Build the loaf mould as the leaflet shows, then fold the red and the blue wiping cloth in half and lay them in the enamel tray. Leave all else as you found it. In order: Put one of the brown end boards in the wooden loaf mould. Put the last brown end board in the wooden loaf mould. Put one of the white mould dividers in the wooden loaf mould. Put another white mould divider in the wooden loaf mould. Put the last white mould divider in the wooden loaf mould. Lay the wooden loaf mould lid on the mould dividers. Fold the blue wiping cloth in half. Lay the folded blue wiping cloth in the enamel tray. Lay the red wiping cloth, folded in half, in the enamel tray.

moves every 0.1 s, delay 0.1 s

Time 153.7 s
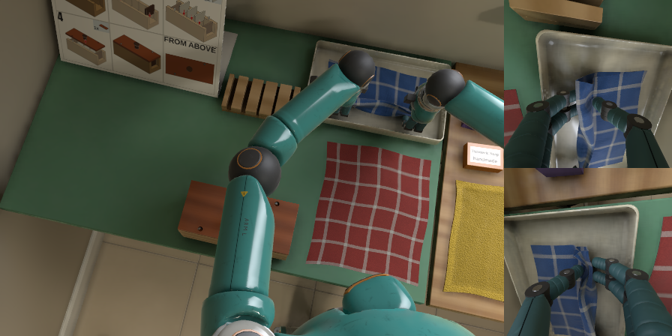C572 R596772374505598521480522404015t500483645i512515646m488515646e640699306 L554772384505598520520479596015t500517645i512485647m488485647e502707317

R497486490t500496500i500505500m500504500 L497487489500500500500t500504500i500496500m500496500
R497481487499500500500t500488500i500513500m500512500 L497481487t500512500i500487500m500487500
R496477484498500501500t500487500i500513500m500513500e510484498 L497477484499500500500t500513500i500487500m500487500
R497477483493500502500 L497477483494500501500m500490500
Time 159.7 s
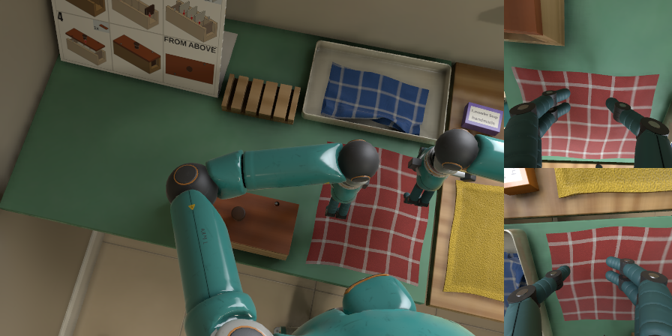C572 R591764326500600503480503402052t500465645i512534646m488534646e659696297 L548764322500600500520500598051t500535645i512466647m488466647e474713311

R505505466498500501500
R503503477498500501500
R502502489
hold
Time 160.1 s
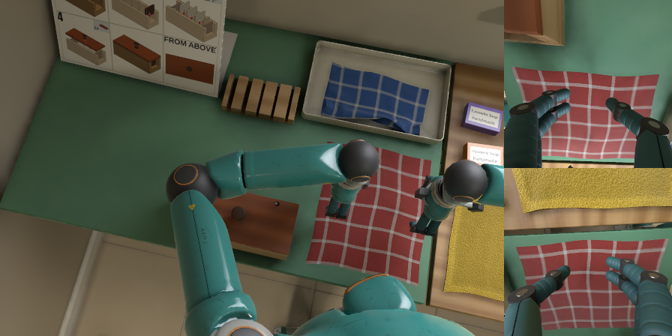C572 R593765313499600501480501402052t500465645i512534646m488534646e665698293 L548764322500600500520500598051t500535645i512466647m488466647e474713311

R500500500
hold
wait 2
R500508499499500500500t500498500i500502500m500502500 L500509499t500502500i500498500m500498500
R499515499 L499518498499500500500
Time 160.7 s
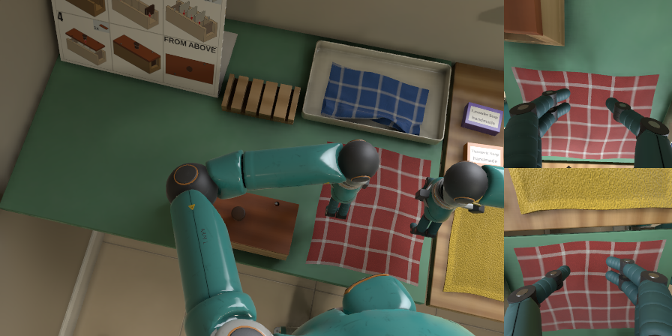C572 R593765313500600500480500402052t500465645i512534646m488534646e665698292 L548764322500600500520500598051t500535645i512466647m488466647e474713311

R499519498 L499523498
R500518499 L499522499499500500500
R501516499 L500519499
R500512500 L500515500
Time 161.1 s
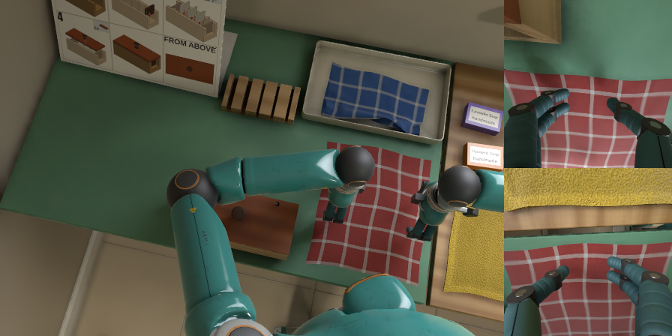C572 R593773312500600499480499402055t500464645i512535646m488535646e665702292 L548773321500600499520501598054t500536645i512465647m488465647e474717310

R500507500 L499509500
hold
hold
hold
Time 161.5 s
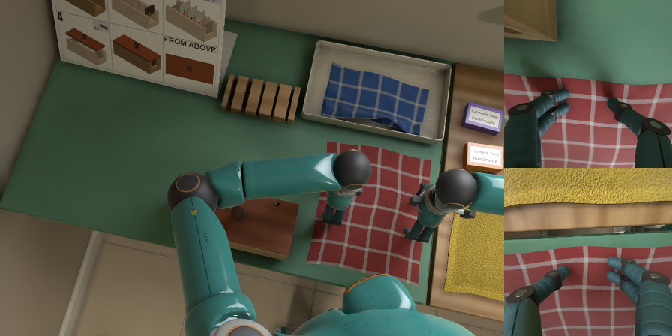C572 R593776312500600499480499402055t500464645i512536646m488535646e664704291 L547777321500600498520501598055t500537645i512465647m488465647e474719309

R500501500 L500501500
R500503500 L500502500
R499504500 L500503500
R500503500 L500504500
R500504500 L500505500
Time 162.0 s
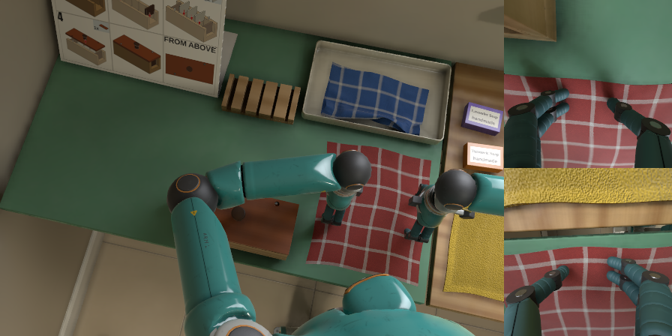C572 R593777312500600499480499402055t500464645i512536646m488535646e664704291 L547777321500600499520501598055t500537645i512465647m488465647e474719308

Ri500500501
hold
Rm500501501
L500504500
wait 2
R500504500500500500500 Lt500500501i500499501
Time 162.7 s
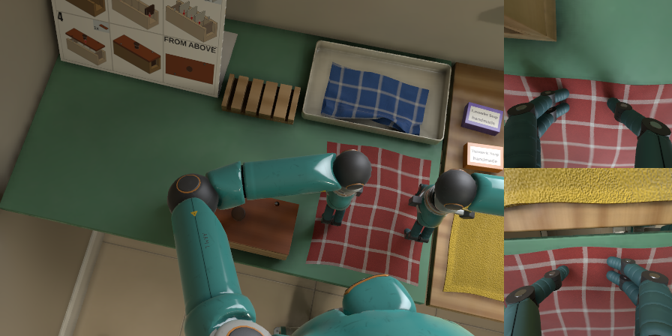C572 R593777312499600499480499402055t500463645i512535646m488535646e664704291 L547777321500600498521502598055t500537645i512465646m488465646e474719309

Rt500504501i500496501m500496501 L500504500500499500500t500496501i500503501m500504501
R500503500t500512500i500488500m500488500 Lt500488500i500512500m500512500
L500504500t500488500i500512500
Rt500500499i500487500m500487500 Lt500501500i500508500m500505500
Ri500501500m500487500 Lt500487497i500510498m500510498
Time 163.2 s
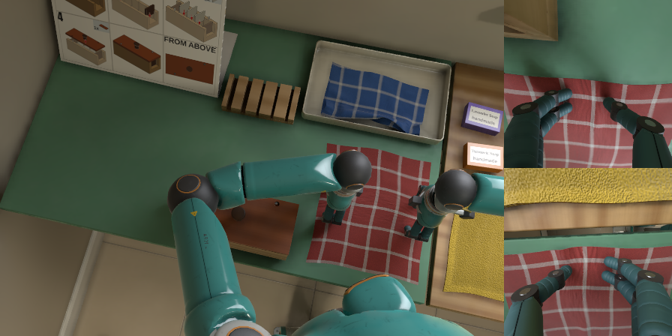C572 R593777312499600499480499402043t500469646i512531647m488526647e664704291 L547777321500600498520502598043t500530646i512470647m488471647e474719309

R500504501t500502499i500498499m500495500 Lt500475492i500520495m500517495
Rt500516497i500491498m500493497 Lt500467486i500527492m500524492
Rt500527492i500482495m500485494 Lt500475488i500527492m500520493
Rt500531488i500476492m500477491 Lt500485493i500518494m500515495
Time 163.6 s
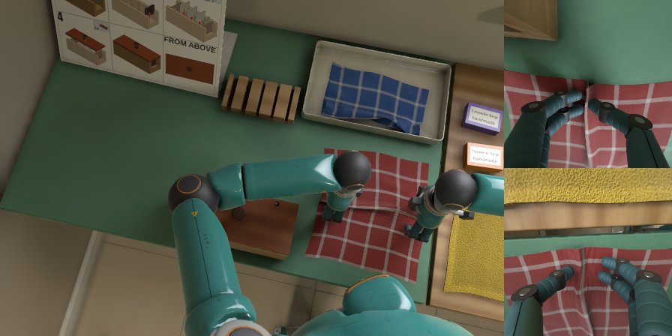C572 R593777311499600498480498402031t500475644i512527646m488521646e664704291 L547778321500600498520502598000t500504637i512488642m488490641e474720308

Rt500524489i500476492m500480492 Lt500490497i500512496m500512496
Rt500515494i500484495m500486495 Li500513496m500512496
Rt500511496i500489497m500487496 Lt500488495i500513495m500513495
Rt500512495i500488496 Lm500513495
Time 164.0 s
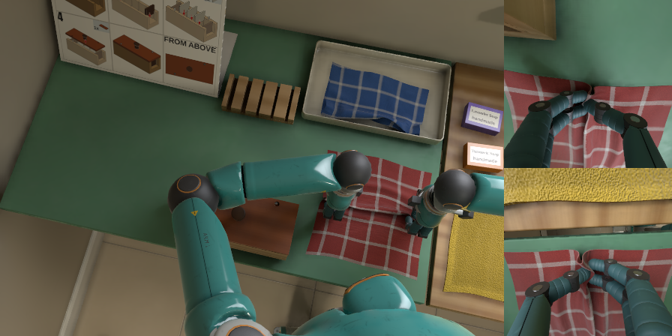C572 R593777312499600499480499402000t500495637i512509641m488507641e664705291 L548778321500600498520502598000t500503638i512491643m488492642e474720308

Rt500513494i500487495m500485494 Lt500490495i500512495m500512495
Rt500512495i500489496m500487495 Lt500493498i500510497m500510497
Rt500510497i500490497m500488496 Lt500494498i500509497m500509497
Rt500508497i500491497m500489496 L500501500t500494498m500508497
Rt500508497i500492497m500490496 Lt500494498
Rt500508497 Li500508497m500508497
Rt500507498i500492497m500490496
R501500499 L500501500t500495498
R501497500 L500497500
R500493500i500492497m500490496 L500492500501501500500i500508497m500508497
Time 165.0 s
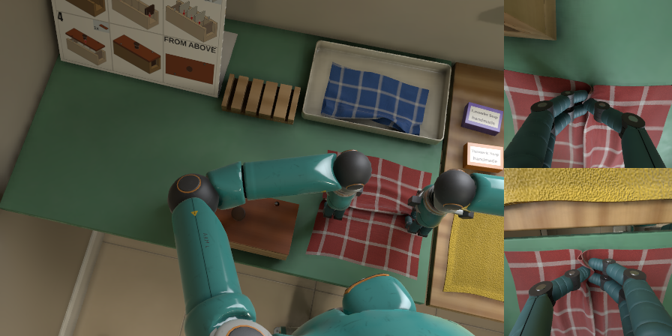C572 R593777312499600499480499402000t500495641i512509644m488506645e664704291 L548778321500600498520502598000t500503640i512492644m488492644e474720308

R499490500 L500489500
R499489500 L500489499
R500489500500500499500 L501490499501500500500t500494498m500508497
R500490500 L501491500
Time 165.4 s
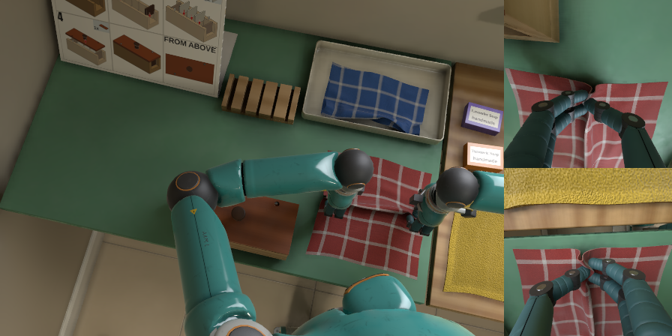C572 R593773312499600499480499402000t500495641i512509645m488506646e664702292 L548774321500600499521501598000t500503641i512492645m488492645e474718309

Li500508497
R500499500 L500499500i500509496m500509496
Lt500493497
hold
R500498500 L500498500
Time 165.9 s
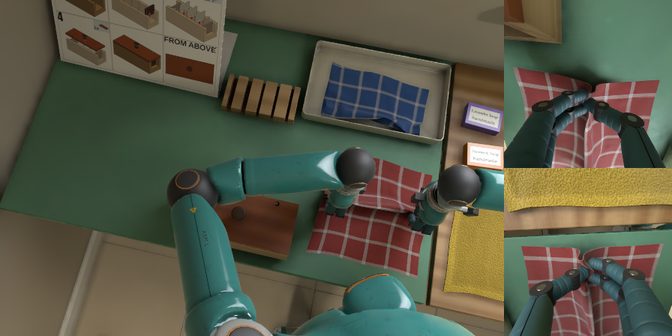C572 R593770312500600499480499402000t500495641i512509645m488506646e664701292 L548771321500600500521500598000t500503641i512492645m488492645e474717310

R500487500 L500486500
R499473500 L500473500
R499464500 L500464500e500479509
R500461500 L500461499e499469511
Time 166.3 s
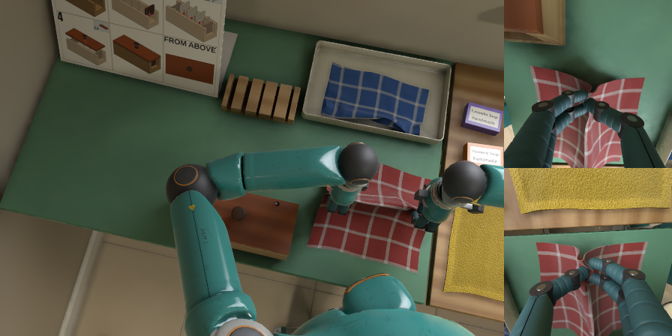C572 R593762312500600499480500402000t500495641i512509645m488506646e665698293 L548763321500600500521500598000t500503641i512492645m488492645e474714311

R500460500 L500459500e499464511
R500459501 L500459500e499460510
R500460504 L500461504e500465508
R500461510501500500500 L501462510500500499500e501465506
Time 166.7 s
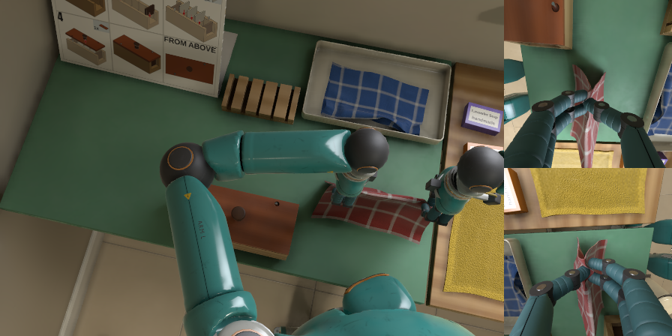C572 R593745313500600500480500402000t500495641i512509645m488506646e665688294 L548745321500600500521500598000t500503641i512492645m488492645e474699316

R501465520503500500500 L502465520503500499500e501465504
R503471531506500499500 L503470531507500499500e502472503
R504480542510500498500 L504480542510500498500
R504491550512500497500 L505490550511500497500
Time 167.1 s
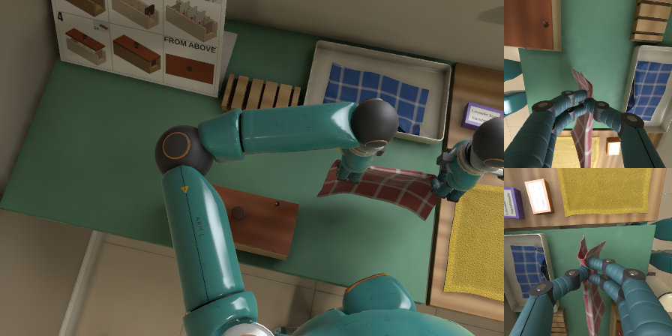C572 R594731323501600506480506402000t500495641i512509645m488506646e664679295 L549731332501600507520493598000t500503641i512492645m488492645e474685318

R505496554512500497500 L505495555512500497500i500510496
R505498555512500497500 L505498555512500498500
R505498555513500497500 L505499554512500498500
R505499554513500497500e488498507 L505499554512500497500m500510496
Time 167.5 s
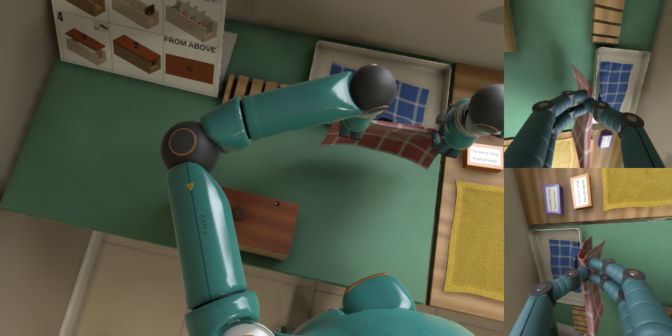C572 R596729347505597523480524405000t500494641i512509645m488506646e660678298 L551729356505597524520476595000t500503641i512492646m488492645e477683319

R505500554512500498500 L505500555513501497500
R505499555513500498500 L505500555513500497500
R505501555512500497500 L506501555512500498500
R505501555512500497500 L506500555512500498500
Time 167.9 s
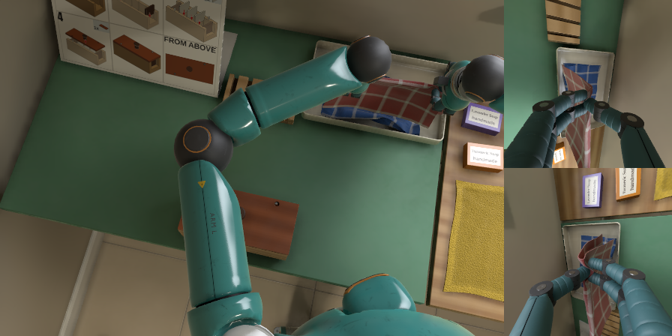C572 R598728368508592538481539410000t500494641i512509645m488506646e653678302 L553729377509592538519461590000t500503641i512492646m488492645e482683320

R506504553512500498500 L506503553512500497500
R507508550512500498500 L507507551512500497500
R507513546512500498500 L508513546512500498500
R508517541512500497500 L509517541512500498500
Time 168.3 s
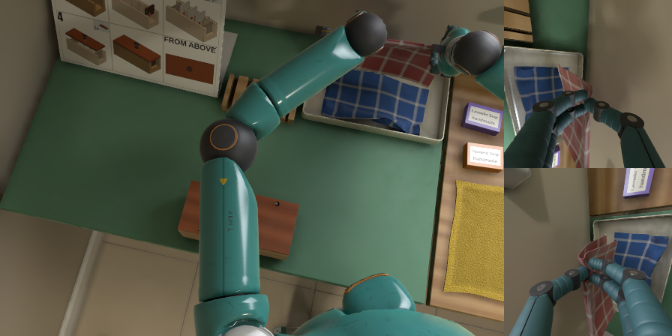C572 R600730394512583554483555418000t500494641i512509645m488506646e645681306 L556730403512583554517444581000t500503641i512492646m488492645e492685321

R506523530510500498500 L507523531510500498500
R503526518507499499500 L505526520507500498500
R501528504 L502527505503500499500
R499526493500500500500 L499527493499500500500
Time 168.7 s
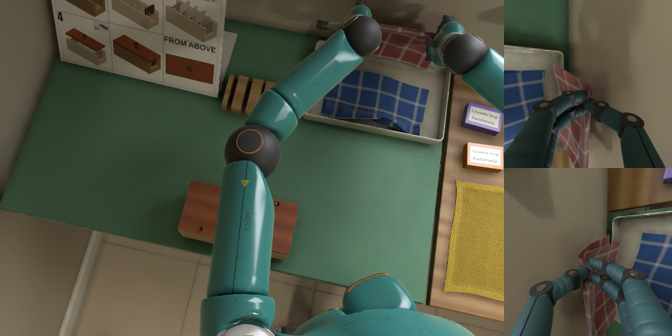C572 R603740405514576563485565425000t500494641i512508645m488506646e639688308 L558740415514576564516435574000t500503641i512492646m488492645e501691320

R497526486497500501500 L497526486497500501500
R496525483495500501500 L496526483495500501500
R496525480493500502500e504506498 L496525481493500501500
R495524478491500502500e504505498 L495525479491500502500
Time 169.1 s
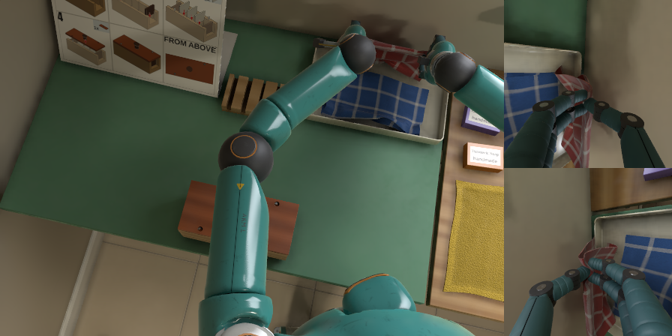C572 R601751399513579559484561422000t500494641i512508645m488506646e641694307 L557751408513579559516439578000t500503641i512492646m488492645e499696320

R496523478489500502500e502506499 L495523478490500502500
R495523478488500503500 L495523477488500502500
R495520478487500503500 L495520478487501503500
R495520478486500503500 L496520478486501504500
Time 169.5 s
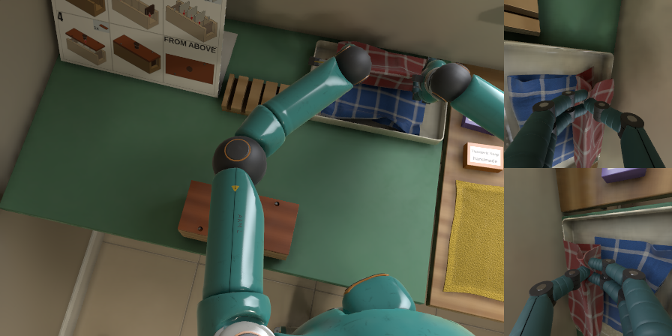C572 R599761389510588546482547414000t500494641i512509645m488506646e642696306 L555761398510588546518453586000t500503641i512492646m488492645e496700319

R495520478485500503500 L496521477485500503500
R495519478485500503500i500492497 L495520478485500503500
R496516482488500503500 L496516482487500503500
R497512487491500502500 L498512487491500502500
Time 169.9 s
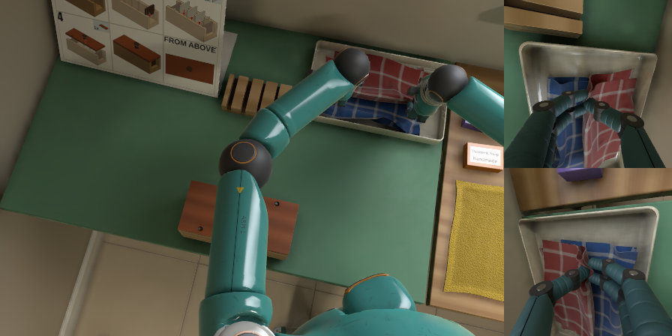C572 R597769379506596526481526406000t500494641i512508645m488506646e640699306 L553770388506596526521473594000t500503641i512492646m488492645e498702319

R499507493495500501500 L499506493495500501500
R499502497
hold
hold
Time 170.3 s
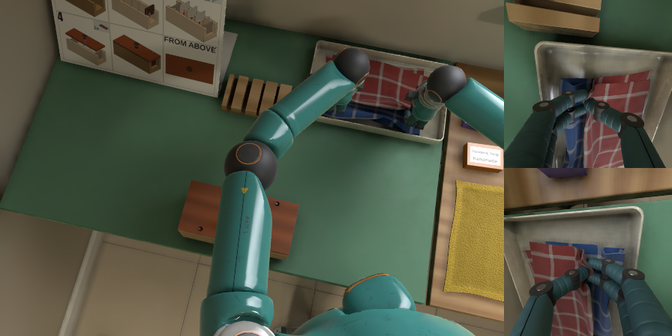C572 R596772376504598520480520404000t500494641i512508645m488506646e639701306 L552772385505598520521480596000t500503641i512492646m488492645e501703318

R500501498498500500500 L499501498498500501500
R499502495496500501500 L499502495497500501500
R498502495496500501500t500503499i500496498m500495497 L499502495496500501500t500497499i500506497m500505497
R499501496496500501500t500495502i500502500m500503500 L498501495495500501500t500507503i500498500m500498500
